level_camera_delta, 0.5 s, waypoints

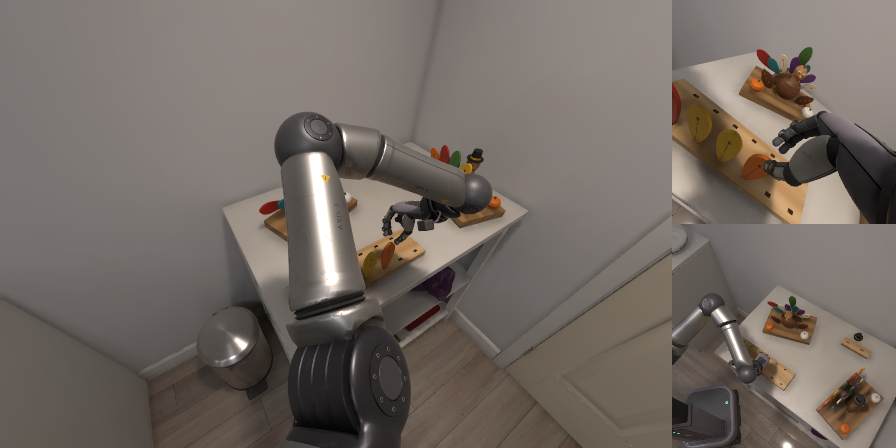R 133 454 414, -22 97 -13, -53 0 85, 19, tips 13 24 104, 19 55 106, 5 55 105, -8 34 55. Base. Head -78 45. Camera 1454, 0 71 71, 100 0 0

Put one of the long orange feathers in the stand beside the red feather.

R499536501499499500501t500499500i500500500m500500500r500500499
